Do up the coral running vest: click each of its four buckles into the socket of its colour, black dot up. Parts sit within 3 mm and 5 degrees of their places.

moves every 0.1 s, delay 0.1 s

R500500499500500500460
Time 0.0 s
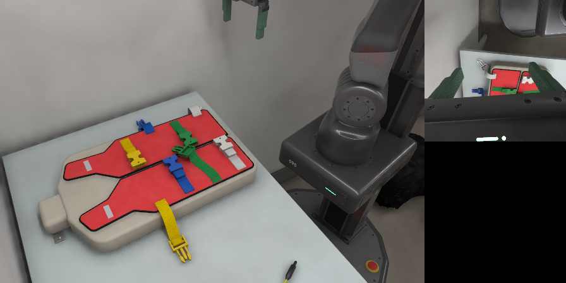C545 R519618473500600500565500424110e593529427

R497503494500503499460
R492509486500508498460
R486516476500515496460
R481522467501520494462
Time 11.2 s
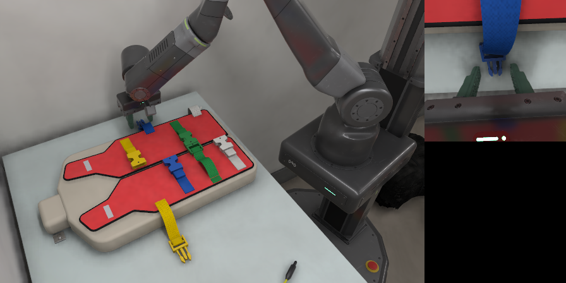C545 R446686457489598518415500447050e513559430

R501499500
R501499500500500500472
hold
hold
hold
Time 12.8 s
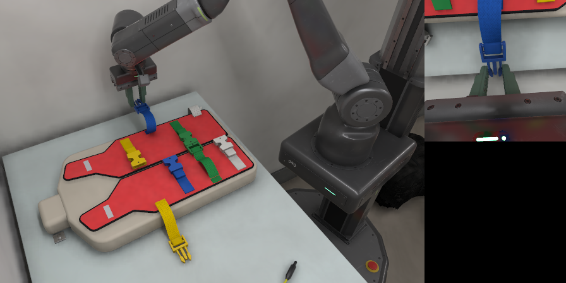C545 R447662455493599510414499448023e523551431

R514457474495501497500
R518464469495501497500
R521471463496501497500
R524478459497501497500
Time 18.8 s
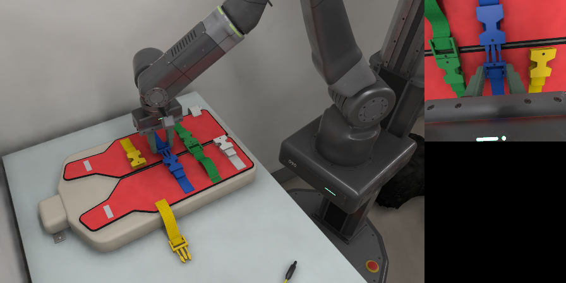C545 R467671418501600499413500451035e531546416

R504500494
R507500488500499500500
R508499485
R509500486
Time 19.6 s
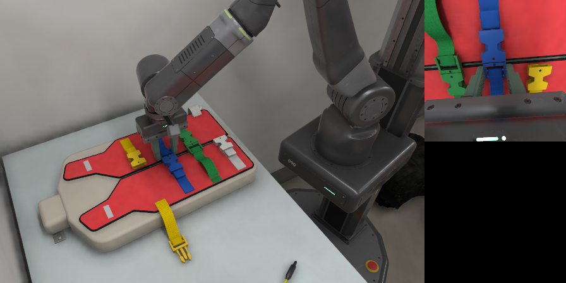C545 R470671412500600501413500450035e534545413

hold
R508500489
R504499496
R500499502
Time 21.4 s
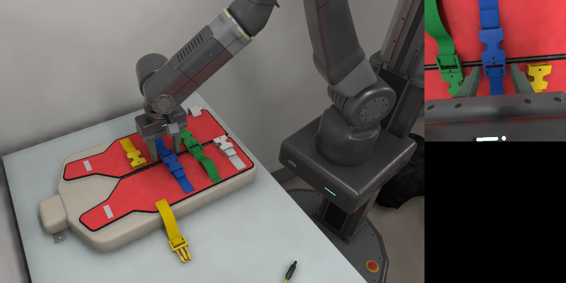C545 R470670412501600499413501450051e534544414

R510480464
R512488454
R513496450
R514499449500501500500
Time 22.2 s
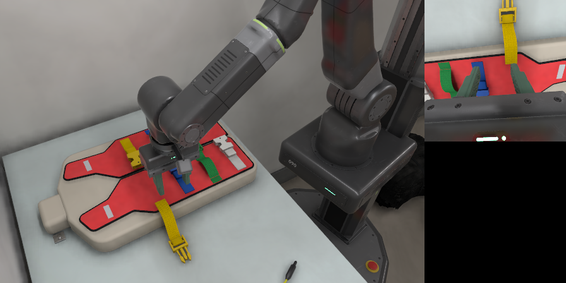C545 R479662376501600500413501451051e544542400

R513507453
R511521461500501501500
R508533471
R505534482
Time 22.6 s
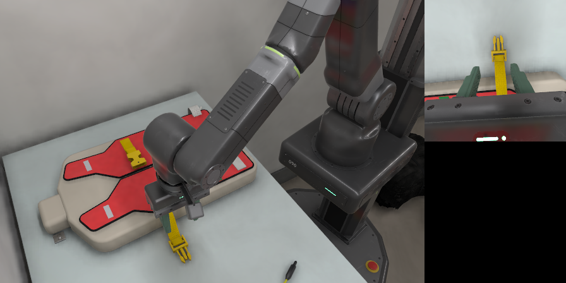C545 R484666355500600501413500451051e545546389

R503526490
R502513496
hold
hold
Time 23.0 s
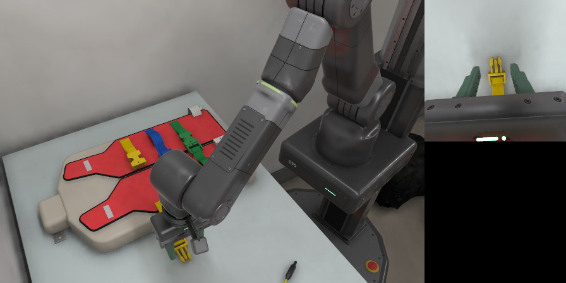C545 R485678350500600501412500452051e541552382

hold
hold
R500500501
hold
R500499501
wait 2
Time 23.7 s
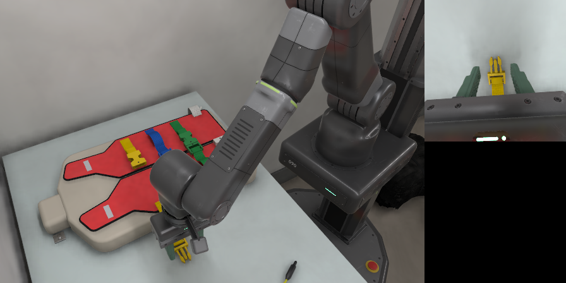C545 R485678350500600500412500452051e541552382

hold
R500509501
R500517501
R500519501500501499500
R501516501
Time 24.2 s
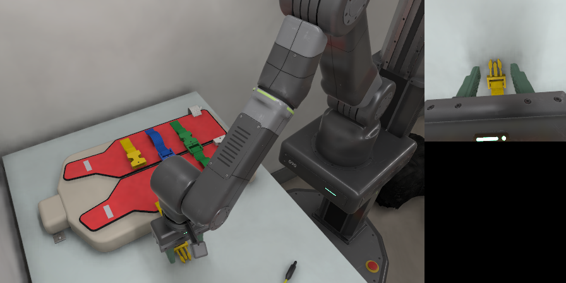C545 R485683350500600500412500452051e539554380

R501509501
hold
hold
R501499500500500500471
hold
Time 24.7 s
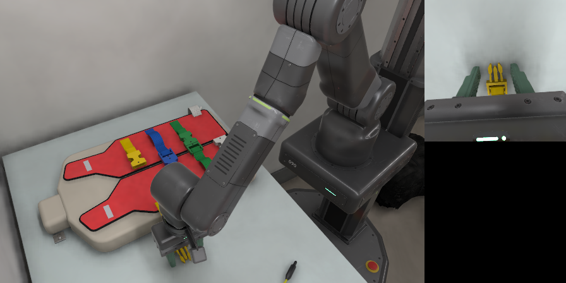C545 R485686350500600500412501452051e537556378

hold
hold
hold
hold
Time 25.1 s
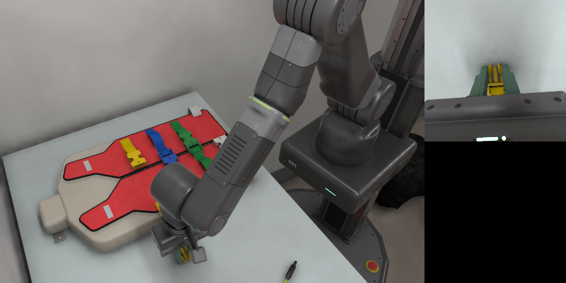C545 R485686350501600500412501452023e537556378

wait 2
R500488501
R500474501500499500500
R500460502
R499451503
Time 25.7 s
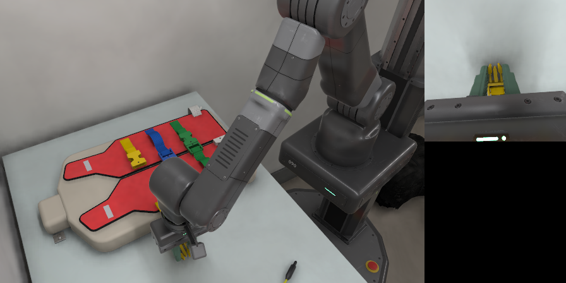C545 R485681350501600500412501452023e539554381

R495449510500499501500
R490452519
R486456526
R484459531
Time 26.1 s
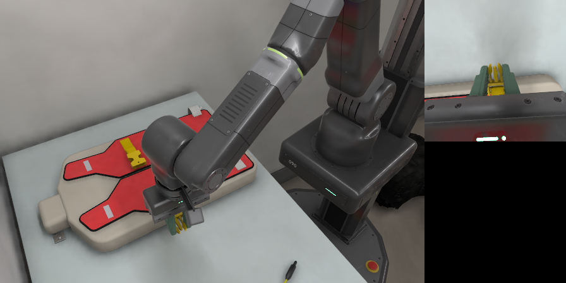C545 R483660354500600500413500451023e547545391

R481465535500499500500
R478471538
R476477541
R476482544
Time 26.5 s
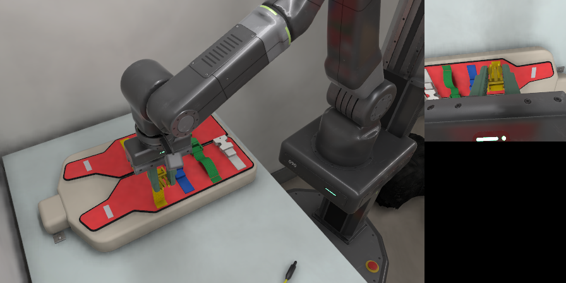C545 R474645369500600500413500450023e548540401

R475491546
R474500546
R475511544
R478520539500500500500
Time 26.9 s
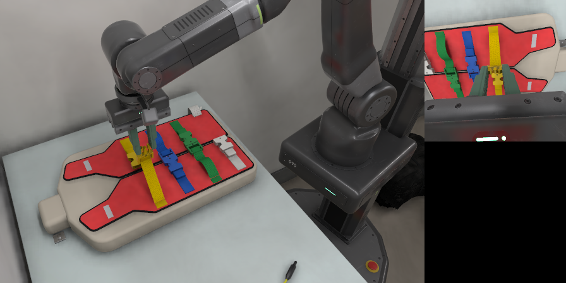C545 R461641391500600500413500450023e541541410

R486524526496500498500
R495524512492500496500
R502522499489500494500
R507521490486500492500
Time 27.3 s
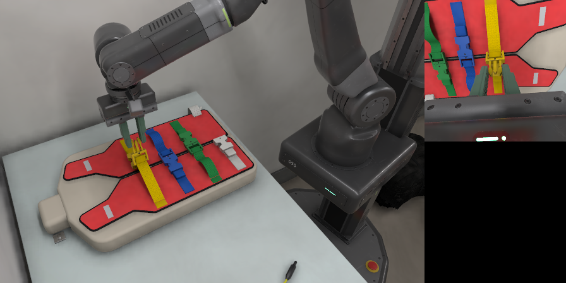C545 R456651401504600493413500450023e534545412

R508521488486500492500
R507522490487500493500
R505523494490500495500
R503523498494500496500
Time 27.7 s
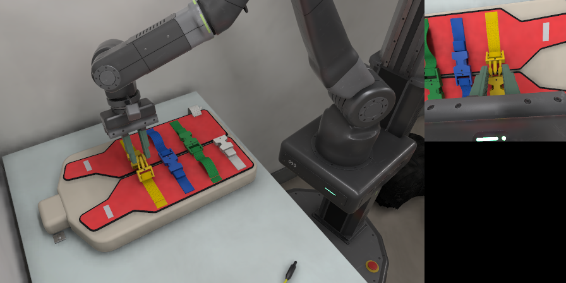C545 R459661396515595473413500450023e525550414

R503524499
R501523499499500499527
R501511501
hold
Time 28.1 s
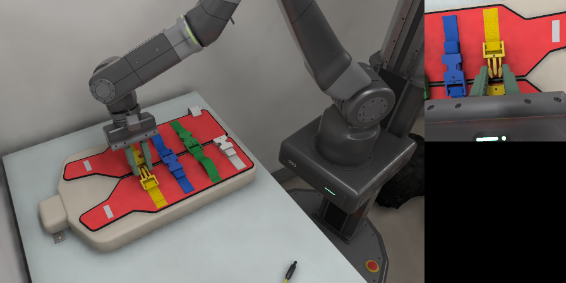C545 R458670396519593467413500450023e519555415

hold
hold
hold
hold
hold
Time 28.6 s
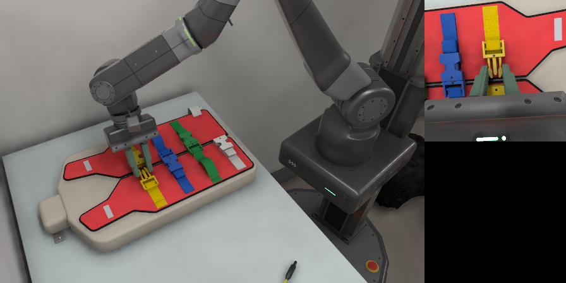C545 R459671396519592467413500450023e518556415

hold
hold
hold
hold
hold
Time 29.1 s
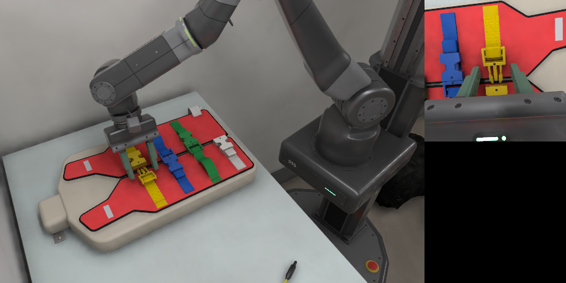C545 R459671396519593467413500450050e518556415

hold
R502499499
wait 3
R504498495502500502500
R507497490504500503500
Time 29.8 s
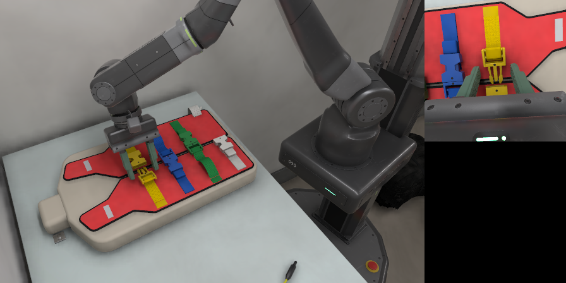C545 R459671396519593467413500450050e519555415

R509496488505500503500
R507496490505500503500
R505498494503500502500
hold
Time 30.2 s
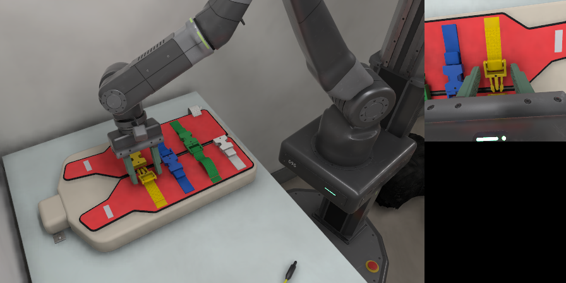C545 R461670392515595474413500450050e523552411

R501499500
R501499500500500500460
R501499500500500500460
R501499500500500500460
hold
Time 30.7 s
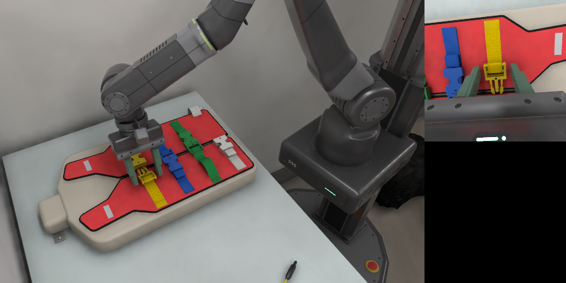C545 R462670391514596475413500450050e524552410

hold
R501499500500500500465
hold
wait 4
R502501499507500504500
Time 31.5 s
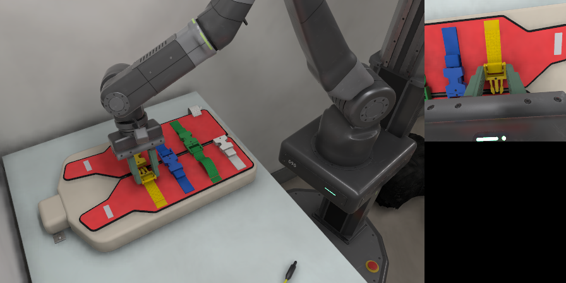C545 R462670391514596475413500450035e524552410

R502503499514500508500
R502503499516500510500
R501503499515500510500
R499501503510500506500
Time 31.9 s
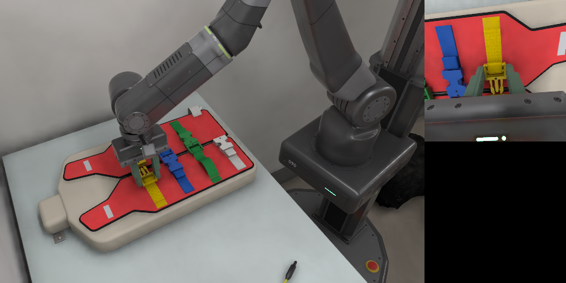C545 R462671391504600494413500450035e527551406

R498500507
R498500506
hold
hold
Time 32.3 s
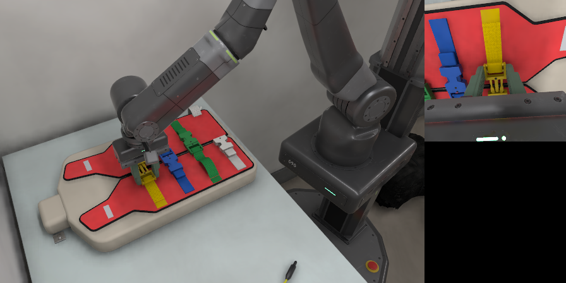C545 R461672393500600500413500450035e528550404

R501499501
hold
R501499500
R501499500
R498499505
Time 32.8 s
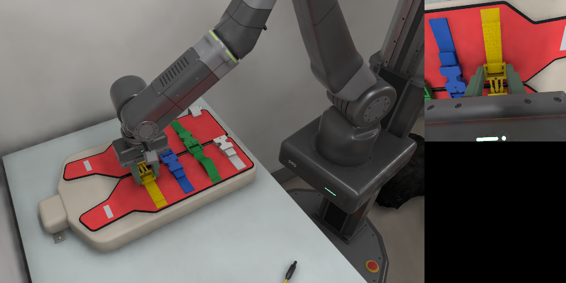C545 R461672393500600499413500450035e528550404

R494499511
R493500513
R493500513
R494500513
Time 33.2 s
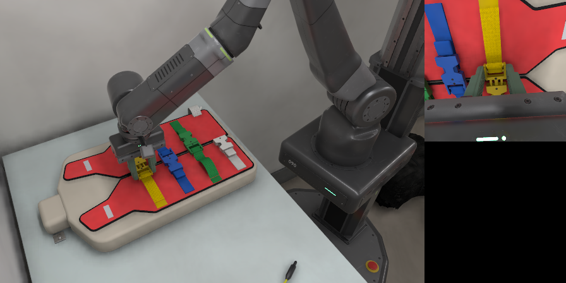C545 R458672397500600499413500450035e527551406

R494499512
R494500511
R493500512
R493500512
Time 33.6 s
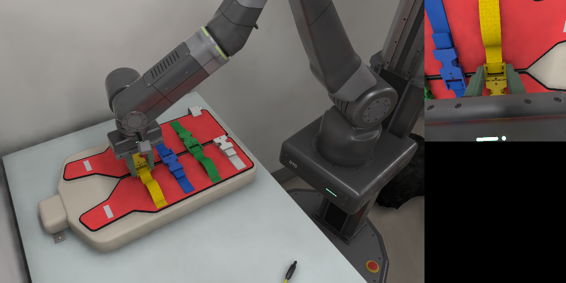C545 R457671399502600498413500450035e526552407

hold
R497500506
R501500499
R502500497
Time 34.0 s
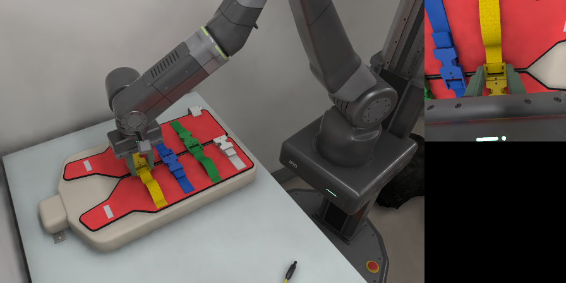C545 R457671399501600499413500450035e525552407

hold
hold
R501500500500501501516
R501500500
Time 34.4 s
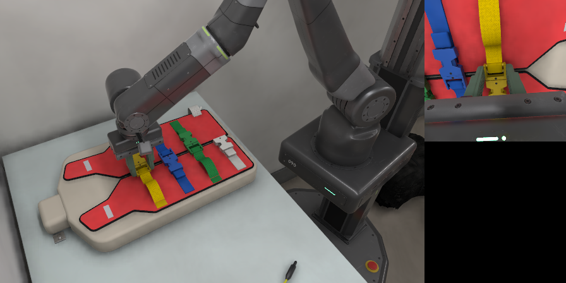C545 R457671399500600500413500450035e526551407

hold
hold
hold
hold
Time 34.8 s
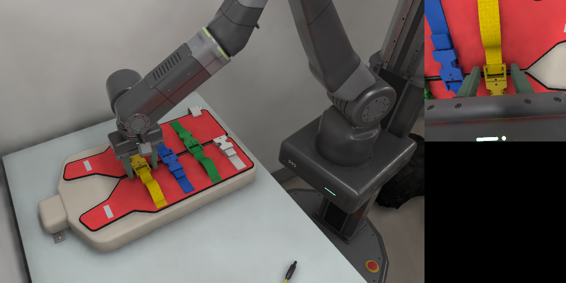C545 R457672398500600500413500450051e526551406

hold
hold
R502487502500502500500
R504476507501504500500
R510475522502509500500
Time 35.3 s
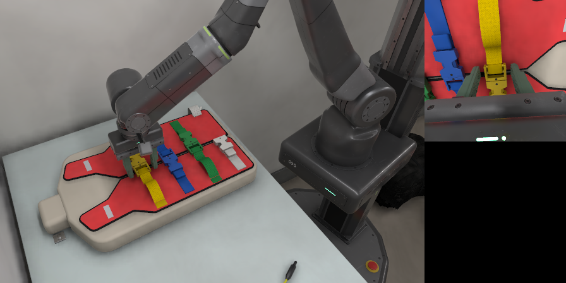C545 R458670399500600500412500452051e527550407

R516481537503513500500
R519488547504514500500
R521495550504514500500
R522499550504514501500
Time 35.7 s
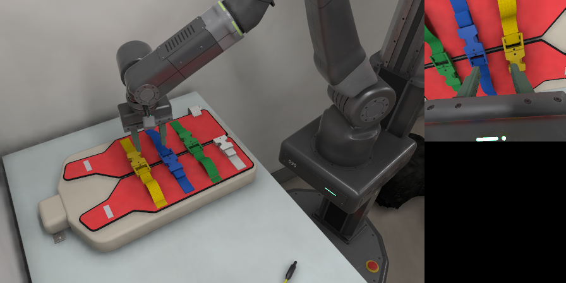C545 R463661413500600504406502467051e535544414

R522500550504514501500
R522500551504513500500
R522500551504513500500
R521499550504514500500
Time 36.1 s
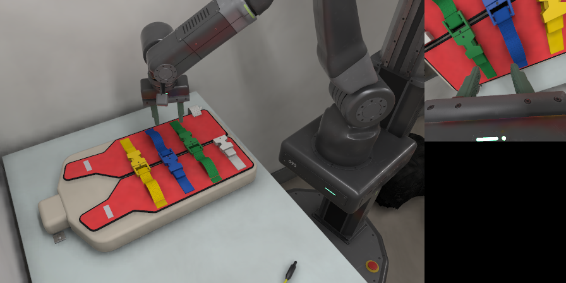C545 R473662435501600509401502488051e540540423

R521499550504514500500
R522501550504514500500
R521505548504515500500
R517520540505515500500
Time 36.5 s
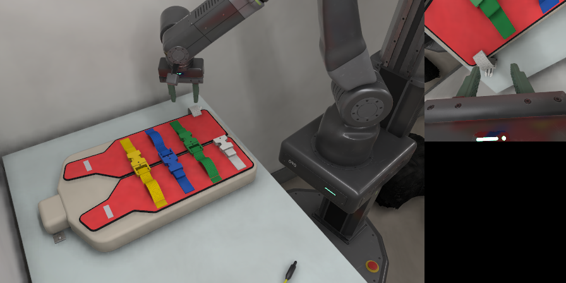C545 R482662457503599513400502509051e543539431

R513534531505515500500
R508535518504512500500
R504528508503508501500
R502515502502504501500
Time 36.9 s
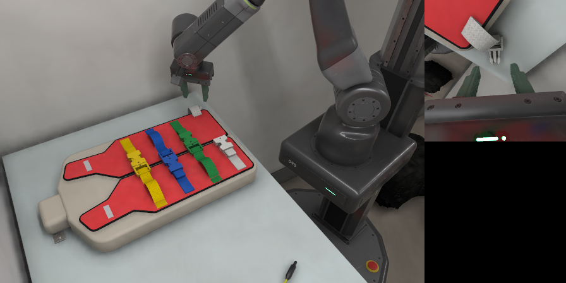C545 R488674471507598518405501530051e535543437

hold
R501500500
R501500500500500500500
hold
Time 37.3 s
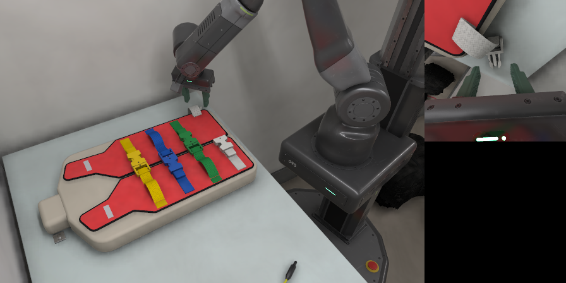C545 R488678472507598520406500534051e532545438

hold
R501508501500498500500
R502516502500497500500
R502518502500498500500
R502514502
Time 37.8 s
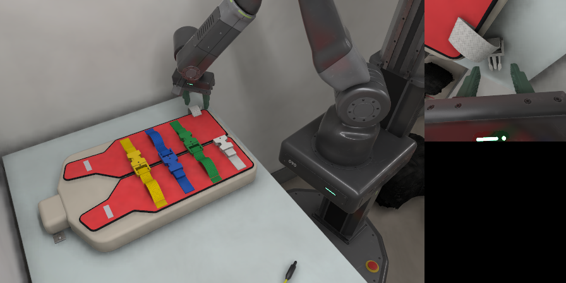C545 R488681473507598520405500532051e529547439

R501508502
hold
hold
R501499499500499500471
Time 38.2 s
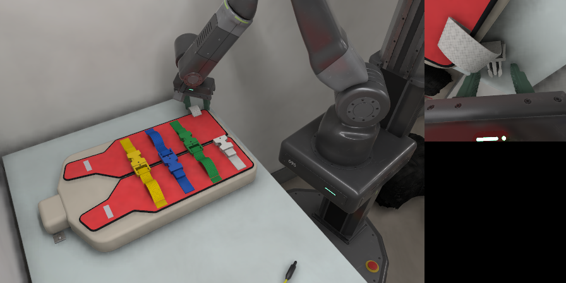C545 R489686474507598520405500531051e526549440

hold
hold
hold
hold
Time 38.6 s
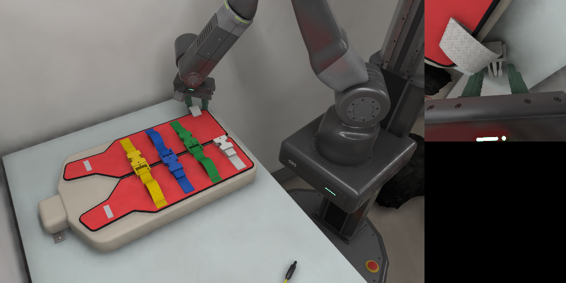C545 R489686473507598520405500530029e526549439

hold
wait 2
R498489501499496500500
R495476503498491500500
R492463505496486500500
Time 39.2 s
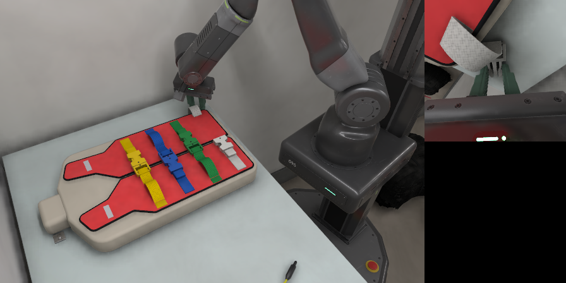C545 R488684474506598519404501528023e527548439

R490454504495481500500
R492450497495478500500
R496450489495477499500
R500452480494477499500
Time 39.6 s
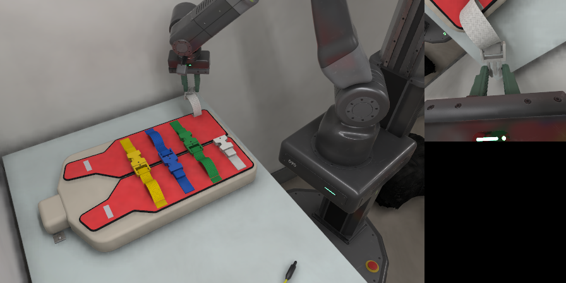C545 R484665475502599514400501502023e540540439

R504456474494478499500
R509463466494479499500
R513471460495481499500
R518478456496484499500
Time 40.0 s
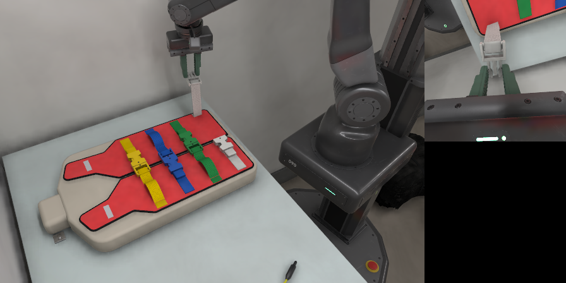C545 R485647463500600505405501468023e556534434

R521485454497488500500
R524494454497493500500
R526502455
R525512457
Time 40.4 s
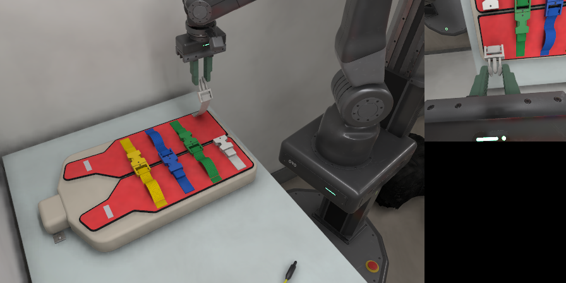C545 R494640444499600501413500451023e570530429

R523520462500500500500
R515524476504500502500
R506525490509501505500
R499524502512501507500
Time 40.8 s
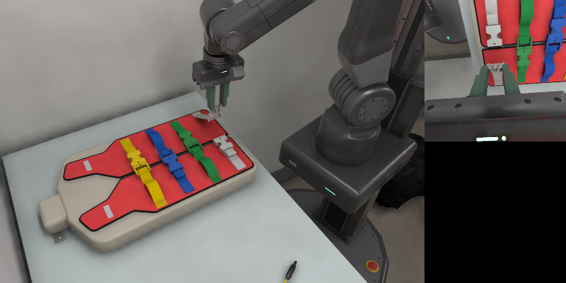C545 R503648429498600504413500451023e575530426

R494522510514500509500
R493522512514500508500
R495522509512500507500
R497523505509499506500
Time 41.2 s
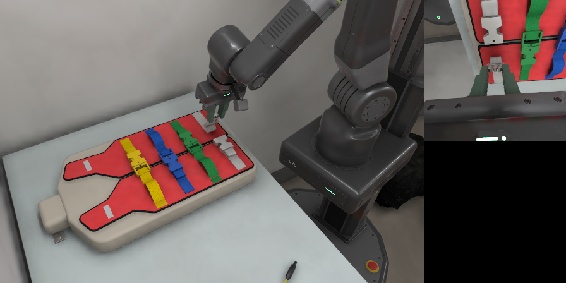C545 R501658432487596524413500451023e567531422

R500523502505499504500
R501524501
R501521500501500500527
R501511499
